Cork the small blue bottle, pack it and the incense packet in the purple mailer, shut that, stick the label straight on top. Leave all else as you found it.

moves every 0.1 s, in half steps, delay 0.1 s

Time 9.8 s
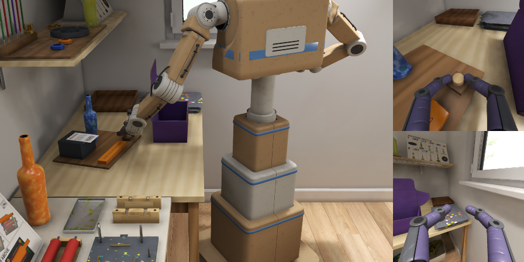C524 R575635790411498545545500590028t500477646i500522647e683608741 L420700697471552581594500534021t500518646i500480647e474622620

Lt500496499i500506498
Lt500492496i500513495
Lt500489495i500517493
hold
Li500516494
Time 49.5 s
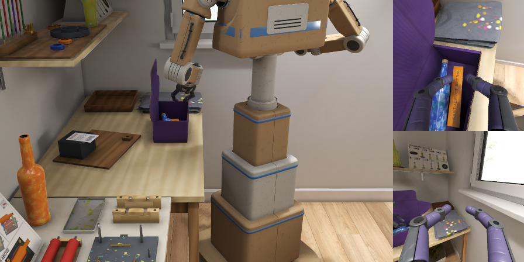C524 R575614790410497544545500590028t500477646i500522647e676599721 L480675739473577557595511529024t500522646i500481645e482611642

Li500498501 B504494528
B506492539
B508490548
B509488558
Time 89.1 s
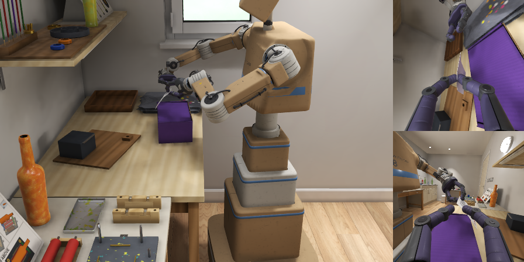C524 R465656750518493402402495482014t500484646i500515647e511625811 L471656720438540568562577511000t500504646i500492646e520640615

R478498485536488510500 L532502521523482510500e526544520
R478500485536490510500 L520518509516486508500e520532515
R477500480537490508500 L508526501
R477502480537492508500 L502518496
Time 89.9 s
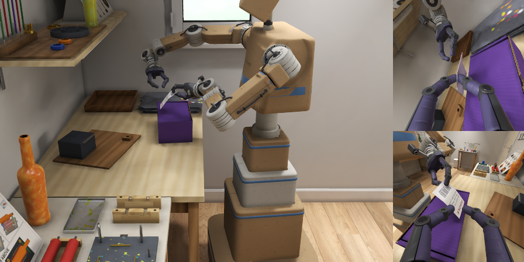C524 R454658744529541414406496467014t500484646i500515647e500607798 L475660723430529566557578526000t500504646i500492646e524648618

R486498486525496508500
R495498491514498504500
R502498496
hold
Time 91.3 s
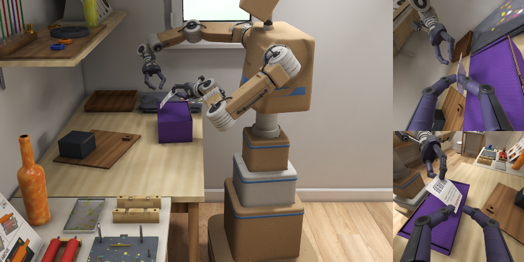C524 R452659742529554421407498463014t500484646i500515647e497601791 L475660723430529566557578526000t500504646i500492646e524648617

L505506496501500502500
L508514497502502503500
L509520495502502503500
L509522495503502500500
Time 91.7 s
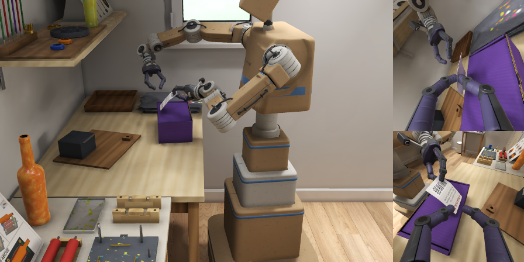C524 R452659742529554421407497463014t500484646i500515647e497601791 L476662723431528567556578526000t500504646i500492646e525649617

L508520497500502497500
R508502494 L512518498500502490500
R513510487 L516518500498504481500
R519520479 L518520501497506474500
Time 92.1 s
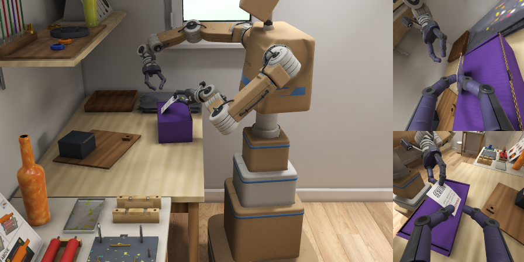C524 R453660741529554421407497463014t500484646i500515647e497602792 L478668722434533568562574524000t500504646i500492646e527650616

R526528472 L516520500496506473500e486484496
R529534466 L514524499496508473500
R528536465 L509524498494508474500
R528536465 L505522496496506475500
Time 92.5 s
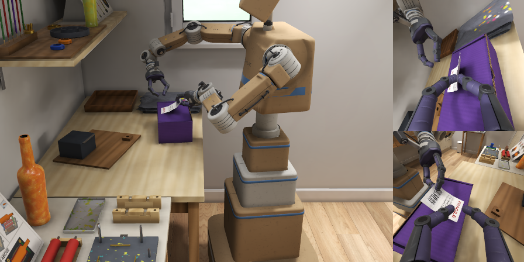C524 R457668735530554421407498463014t500484646i500515647e498604794 L480674723445546570577561519000t500504646i500492646e525648615

R528536468 L503520498498506478500
R526534472 L502518499498506481500
R521534478 L502514499499504486500
R516530485 L502506499498502491500
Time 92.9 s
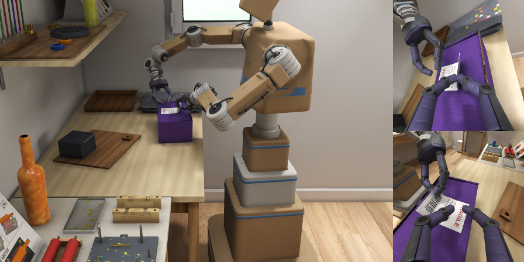C524 R462675730529554421407498463014t500484646i500515647e498608795 L481678722454554571584552516000t500504646i500492646e524647616

R511524488 L502502499
R509520493
R508520497
R508518497
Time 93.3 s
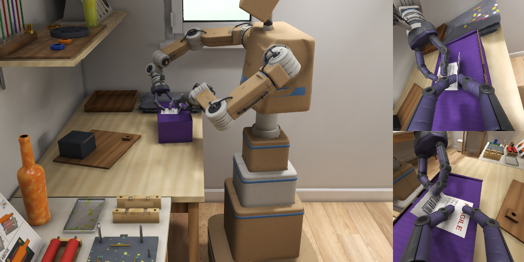C524 R463681728529554421407497463014t500484646i500515647e498612794 L480679722456555571586549515000t500504646i500492646e523646617

R506514495
R508514497
R508514497503500500500
hold
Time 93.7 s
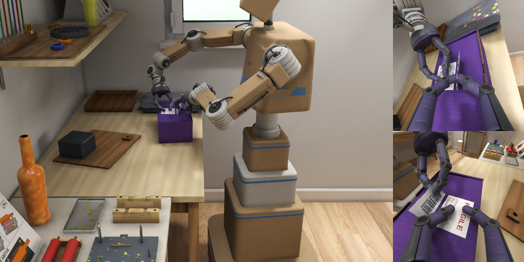C524 R463682728529554421407497463014t500485645i500515646e498613793 L480679722456555570586549515000t500504646i500492646e523646617

hold
Rt500501500i500497499 Lt500494497i500511495
Rt500504499i500492498 Lt500499500i500501500
Rt500506498i500489496 Lt500502500i500498500
Rt500508497i500487495 Lt500504500i500496500
R503512498t500506498i500490496 Lt500509500i500494500
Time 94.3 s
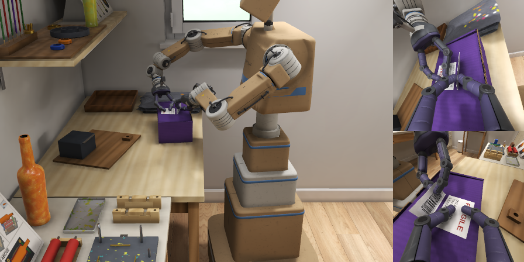C524 R464682727530554421407497463009t500486645i500512645e498613793 L481679722456555570586549515000t500505646i500491647e523646617

Ri500493498 Lt500509500i500495500
Rt500496503i500510504 Lt500509500i500499500
Rt500495503 Lt500506500
Rt500495503
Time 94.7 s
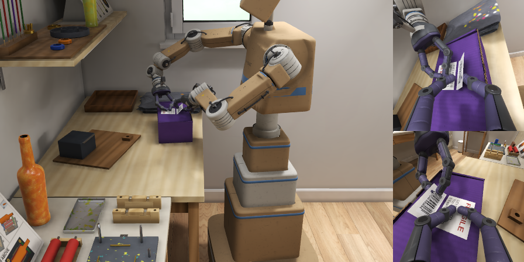C524 R464682727530554421407498463007t500486645i500510645e498613793 L480679722456555570586549515012t500515646i500487647e523646617

hold
Rt500495503i500505502
Ri500505502 Lt500500501
Ri500506502
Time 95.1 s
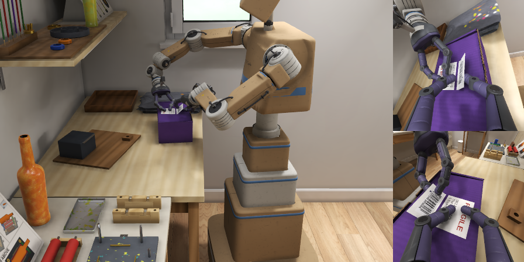C524 R464682727530554421407498463009t500486645i500512646e498613793 L480679722456555570586550515012t500516646i500488647e523646617

Rt500494503 L506496501t500499501
Ri500506502 L508496501
Ri500506502 L511496501
Ri500506502 L514494502
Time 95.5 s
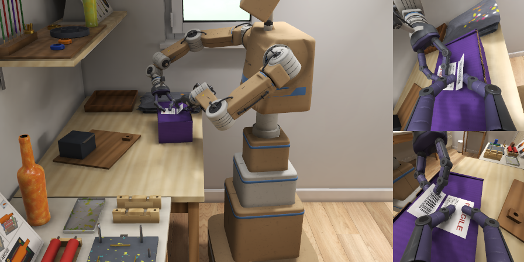C524 R463682728530553421407498463011t500486646i500514646e498613793 L481679722455555570586549515010t500514646i500488647e523646617

Rt500494502 L517492502t500500499
R503496498500500500500t500493502 L502496499
Ri500506502
R503498498
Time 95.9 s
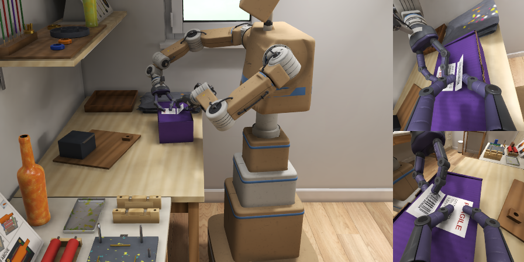C524 R463681728530553421407498463021t500480648i500518647e498613793 L481679723456555571586549515010t500514646i500488647e523647617

Rt500503499i500499500 Lt500499500
Rt500504499
Rt500505498
Ri500498500 L502498499
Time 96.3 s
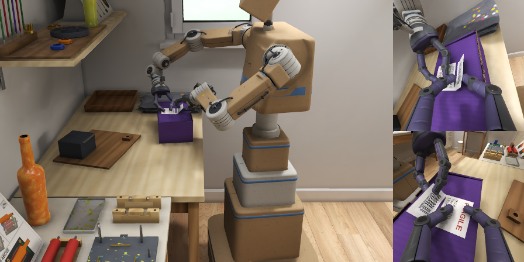C524 R463681727530553421407498463019t500482647i500518647e498613793 L481679723456555571586549515010t500514646i500488647e523647617

Ri500498499 L506496501
Ri500498499 L513494500
Ri500497499 L518494501
L523494500
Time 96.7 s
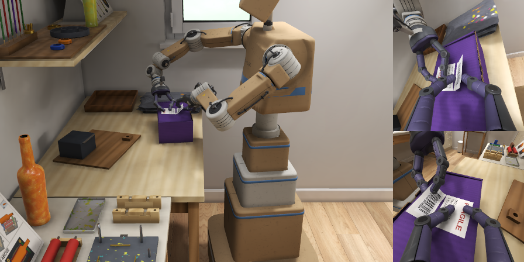C524 R463681727530553421407498463015t500485646i500516647e498613793 L483678723456555571586549515009t500513646i500488647e524647617

L526492500
L526490500
Ri500498499 L528486500
L534480498
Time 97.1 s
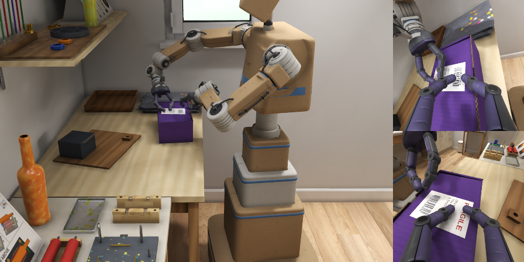C524 R463682727530553421407498463014t500485646i500515647e498613793 L488676723456555570586549515009t500513646i500488647e524648617

L535468490
Ri500498500 L534456478e489480486
L535444467e479466481
Ri500500501 L536440461e473458483
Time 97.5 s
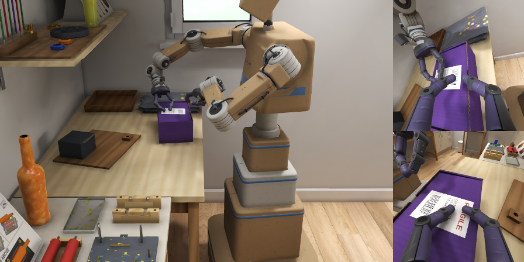C524 R463682728530553421407498463012t500485646i500514646e498613793 L495668719455555571585550515009t500513646i500488647e523645614

L528450468
Ri500502501 L520464477
L511480488
hold
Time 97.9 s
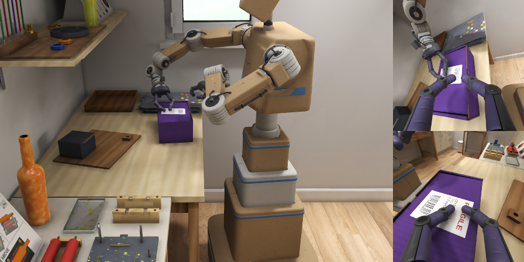C524 R463682728530553421407498463012t500485646i500514646e498613793 L499661714455555571585550515009t500513646i500488647e519639613

hold
Ri500503500
R503496498
R510486497
R519474498 L503496498
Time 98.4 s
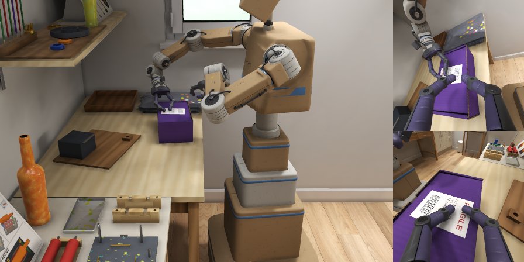C524 R464681727530553421407498463014t500485646i500515646e498612794 L499660714456555571586549515009t500513646i500488647e518638613

R535478505i500499500
R552490510i500499500
R558500515
R554504516
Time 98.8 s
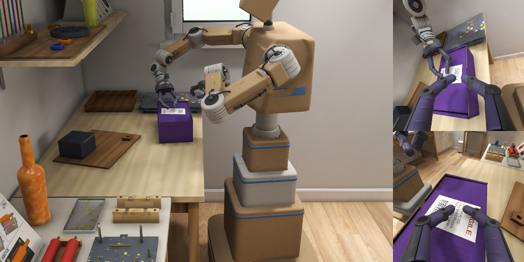C524 R470679729530554421407498463014t500485646i500516646e501610801 L499660714456555571586549515009t500513646i500488647e518638613

R536514510
R517520502
R503522498
R500514497
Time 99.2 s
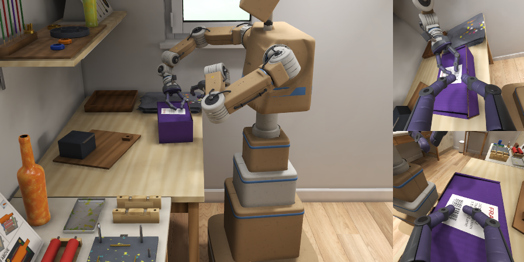C524 R477682731530553421407498463014t500485646i500515646e505612807 L499660714456555571586549515009t500513646i500488647e518638613

R503512500
hold
hold
R503498500t500486501i500515501 L502498499
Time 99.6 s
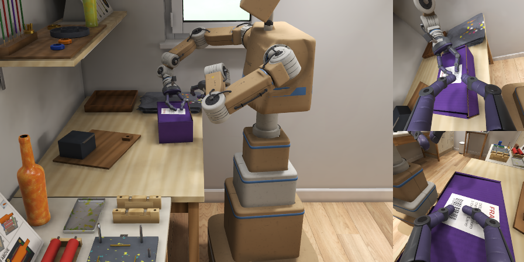C524 R477682731530552420407497463014t500484646i500515646e505613806 L500660714456555571586549515009t500513646i500488647e518638613

R503482500t500483501i500518501
R504460502t500482500i500520500
R504444505t500495500i500508500
R500438516t500502500i500499500
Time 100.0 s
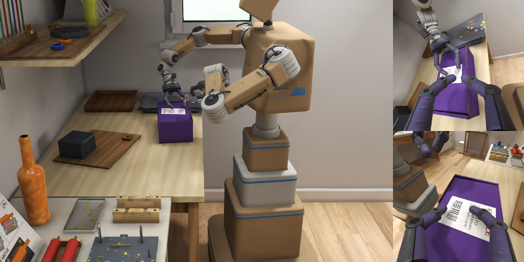C524 R477676732530553421407498463049t500467646i500532646e506609809 L499660714456555571586549515009t500513646i500488647e518638613

R497438525t500504500
R492432535e510456513
R491430540e509452511
R493442533
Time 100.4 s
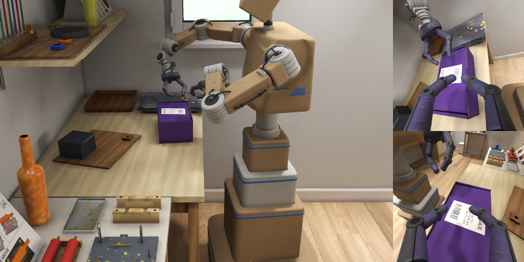C524 R475664738530553421407497463041t500471646i500529647e508603812 L499661714456555571586549515009t500513646i500488647e518638613

R497460522
R499478511
hold
hold
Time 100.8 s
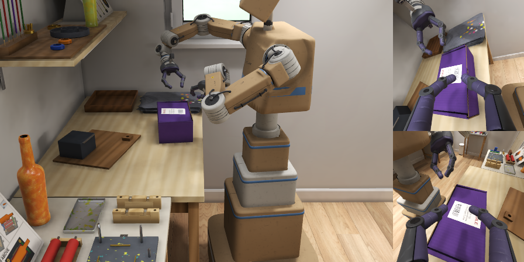C524 R474657742530553421407498463041t500471646i500528647e510597814 L499660714456555571586549515009t500513646i500488647e519638613

hold
hold
hold
R502498499
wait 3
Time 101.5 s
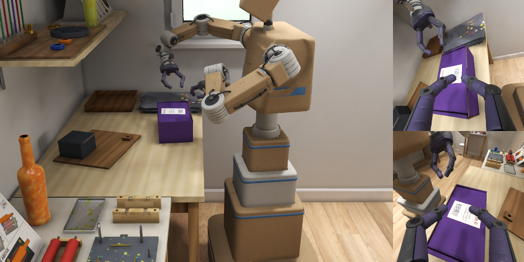C524 R474658742530553421407498463041t500471646i500528647e509597814 L499660714456555571586549515009t500513646i500488647e519638613

hold
hold
hold
hold
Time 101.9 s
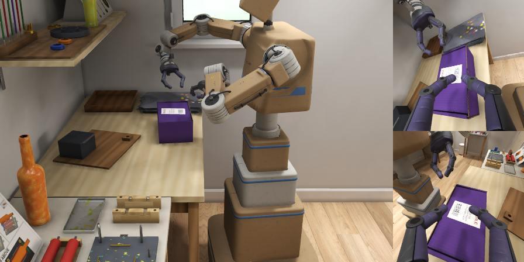C524 R474658742530553421407498463041t500471646i500528647e509597814 L499660714456555571586549515009t500513646i500488647e519638613

hold
hold
hold
hold
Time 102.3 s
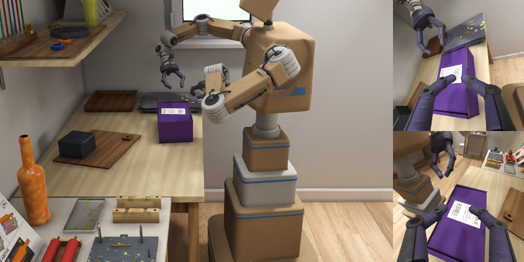C524 R474658742530553421407498463041t500471646i500528647e509597814 L499660714456555571586549515009t500513646i500488647e519638613

done
